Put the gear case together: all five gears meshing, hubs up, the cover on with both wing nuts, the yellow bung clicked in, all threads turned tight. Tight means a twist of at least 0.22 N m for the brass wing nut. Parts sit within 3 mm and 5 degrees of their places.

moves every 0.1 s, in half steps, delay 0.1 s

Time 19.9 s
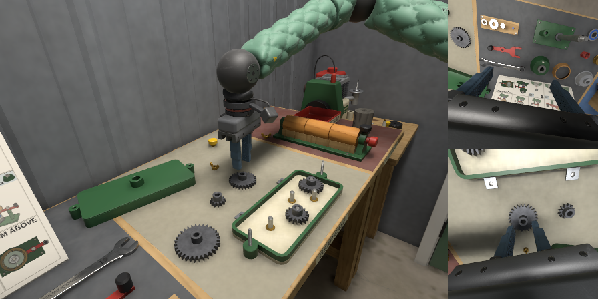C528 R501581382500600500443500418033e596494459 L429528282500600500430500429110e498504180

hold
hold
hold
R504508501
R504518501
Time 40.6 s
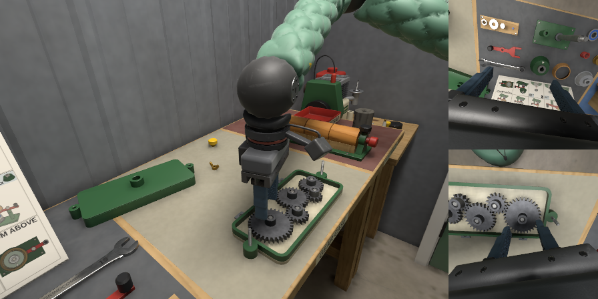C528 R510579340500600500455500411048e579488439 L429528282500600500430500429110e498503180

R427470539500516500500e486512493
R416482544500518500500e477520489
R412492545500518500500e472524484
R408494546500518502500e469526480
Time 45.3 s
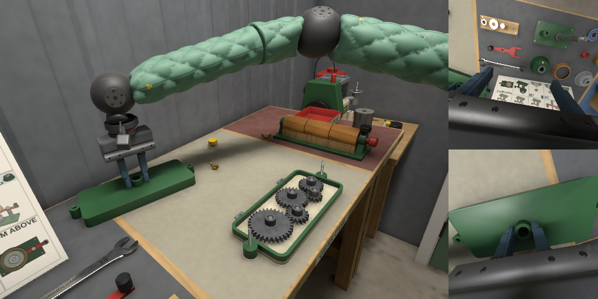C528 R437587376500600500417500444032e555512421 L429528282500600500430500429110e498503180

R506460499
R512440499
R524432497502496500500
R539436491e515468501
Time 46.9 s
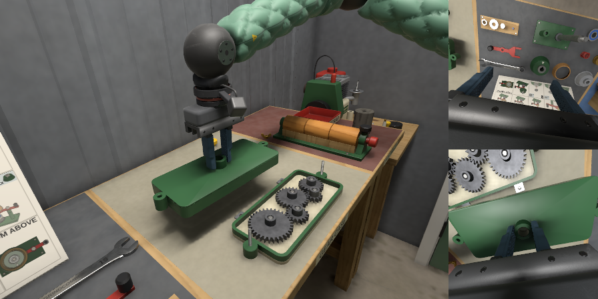C528 R491569361500600500427500432032e584485443 L429528282500600500430500429110e498504180

R602496472500492498500e528486516
R600496473500494498500e526488515
R589498478500494500500e521490512
R576500481500494500500e514494509
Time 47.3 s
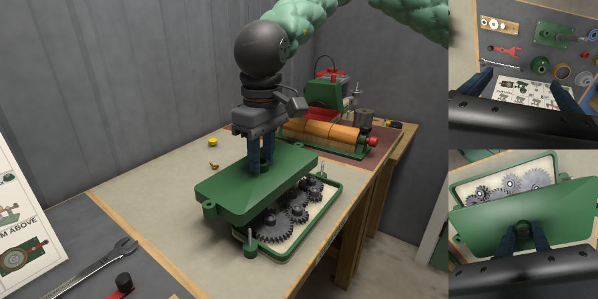C528 R513569355500600500430500429032e593480447 L429528282500600500430500429110e498504180

R554502486e507500505
R535502490500498500500e500504502
R519502496e494506499
R510498498e491506498
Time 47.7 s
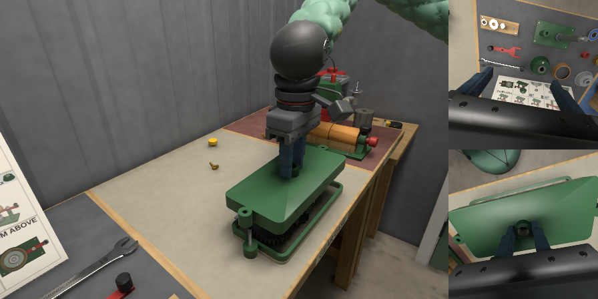C528 R525570352500600500432500426032e597478449 L429528282500600500430500429110e498504180

Re491506498
hold
hold
R502500500
R500508500
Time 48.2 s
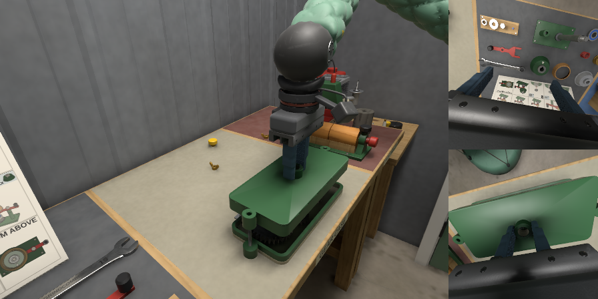C528 R526570352500600500432500426032e597478449 L429528282500600500430500429110e498504180

R502512500
R502512502
R502512502500498500500
R502508500
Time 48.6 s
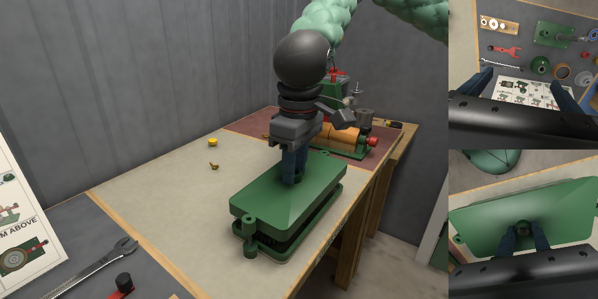C528 R525574352500600500433500426032e596480449 L429528282500600500430500429110e498504180

R504502499500500500500
hold
hold
hold
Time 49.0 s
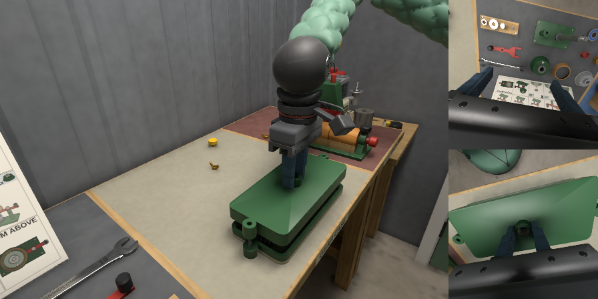C528 R525575352500600500433500426032e595480449 L429528282500600500430500429110e498504180

R502502502
R502510500
R502520500e483514496
R502522500e483514496
R502516500e485514497
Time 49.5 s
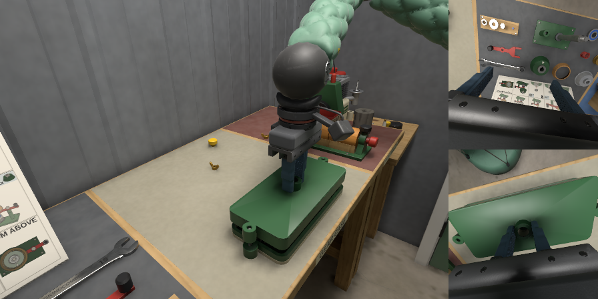C528 R525579352500600500433500426032e593482449 L429528282500600500430500429110e498503180

R504510499e487512497
Re489510496
hold
hold
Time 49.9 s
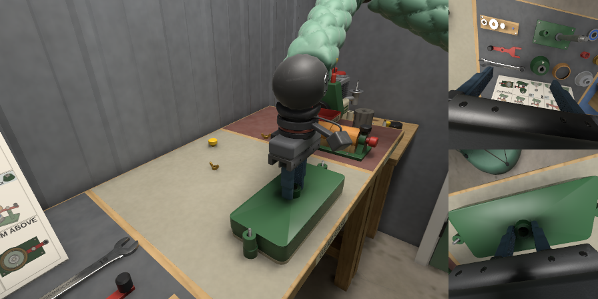C528 R525582352500600500433500426032e593483449 L429528282500600500430500429110e498504180

R502498502500500500510
R502498502500500500508
hold
hold
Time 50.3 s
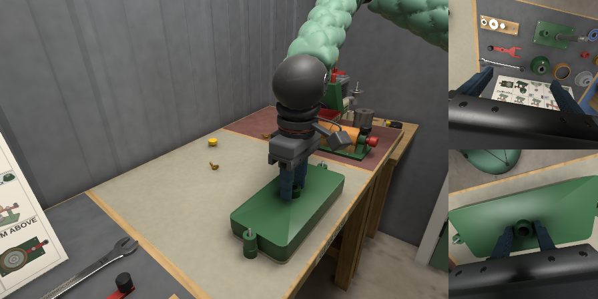C528 R525582352500600500433500426042e593483450 L429528282500600500430500429110e498504180

R504496499
R502486500
R500474502
R492466512
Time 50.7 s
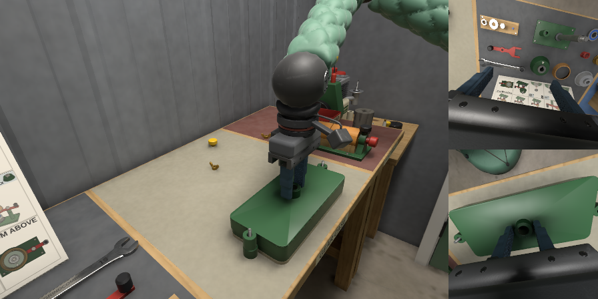C528 R525580352500600500433500426040e593483449 L429528282500600500430500429110e498504180

R479466525e508500506
R460472548e507510513
R443482566e502522518
R433492577e498530519
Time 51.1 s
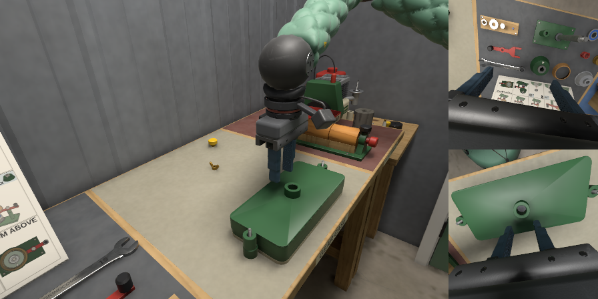C528 R517574361500600500433500426040e597483453 L429528282500600500430500429110e498503180

R430496582e493532516
R430496582e491532514
R430496580e486532509
R430498580e481534506
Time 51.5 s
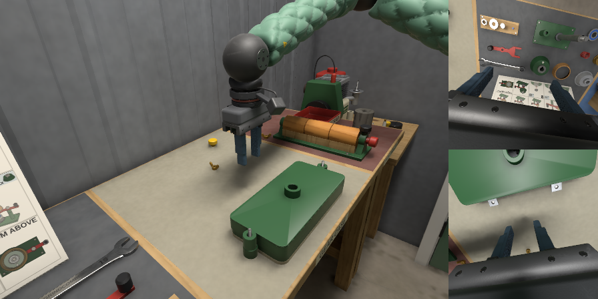C528 R503574377500600500433500426040e597487456 L429528282500600500430500429110e498504180

R432502579e479536505
R435510576e476538503
R442520569e471542500
R454530551e471540498
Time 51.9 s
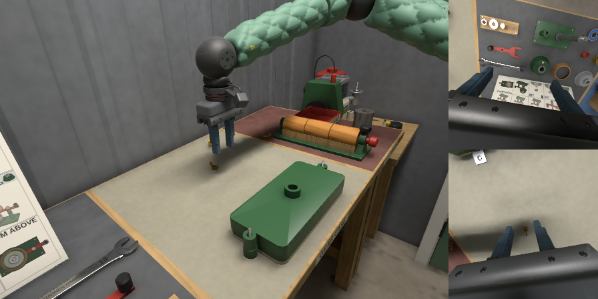C528 R489576393501600500433500426040e595493458 L429528282500600500430500429110e498504180

R471534533e472534496
R488532517
R497522507
R502508502
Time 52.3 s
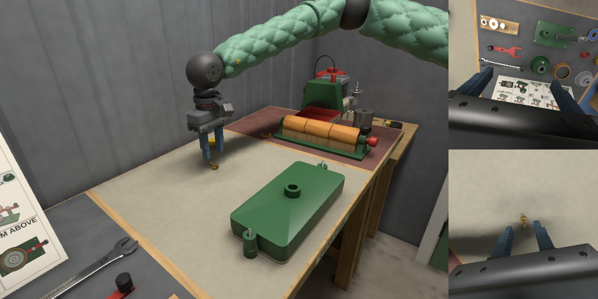C528 R483584399500600500433500426040e592500458 L429528282500600500430500429110e498504180

R502500500
hold
hold
R504508499500500500490
R504518499
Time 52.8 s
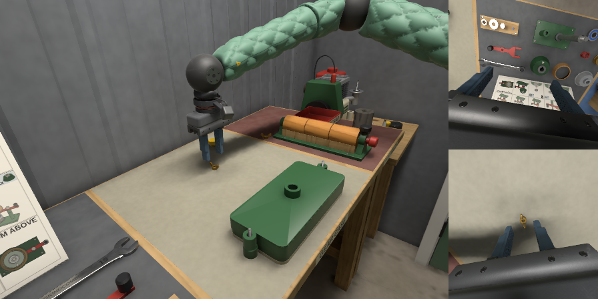C528 R483584399500600500433500426040e591500458 L429528282500600500430500429110e498504180

R504532499500498500500
R502538502500496500500
R502532500
R502518500
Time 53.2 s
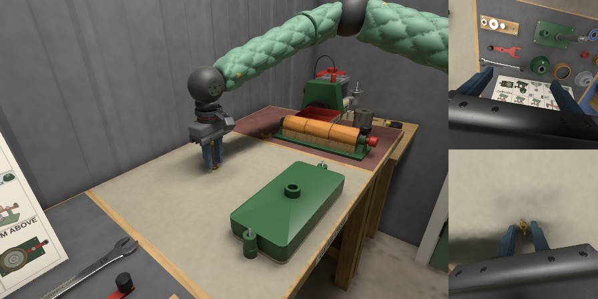C528 R483592399501600500434500425030e590504459 L429528282500600500430500429110e498504180

R504506499
hold
hold
hold
R502498500500500500470
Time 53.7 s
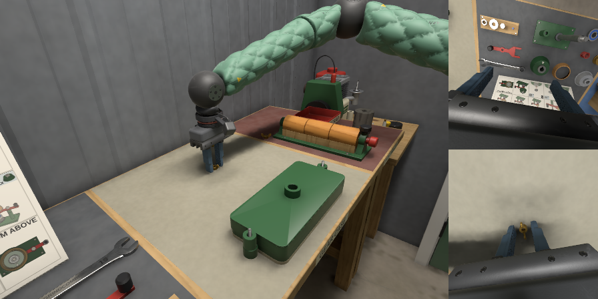C528 R483593399500600500434500425030e590505459 L429528282500600500430500429110e498504180

hold
hold
R502496502
hold
hold
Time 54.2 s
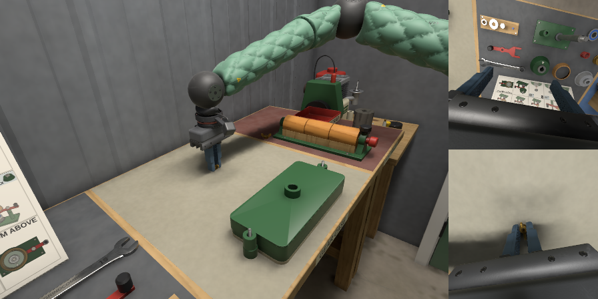C528 R483594399501600500434500425014e590505459 L429528282500600500430500429110e498504180

R502494500
R502484500
R504470499e496488491
R505450493
R507436484
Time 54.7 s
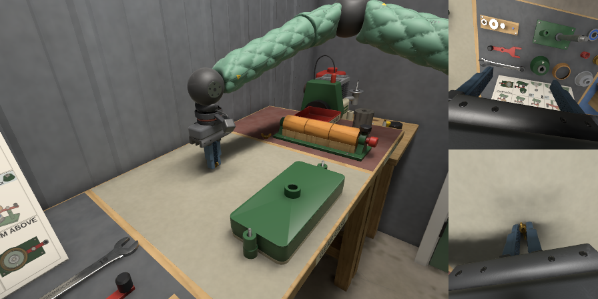C528 R483591399500600500434500425014e590503459 L429528282500600500430500429110e498504180

R509434467
R516444451
R519458430
R523470413e474478465
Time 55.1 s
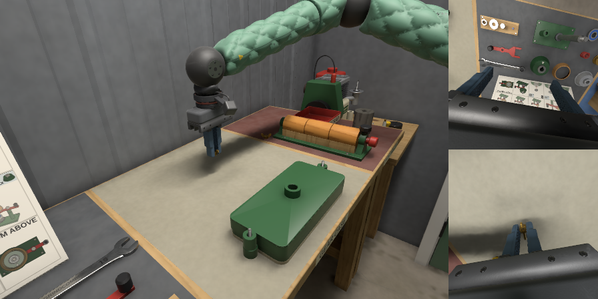C528 R484578393500600500434500425014e591497456 L429528282500600500430500429110e498504180

R528482397e465478457
R529492395e463484457
R528498391e459492454
R527496395e458492452
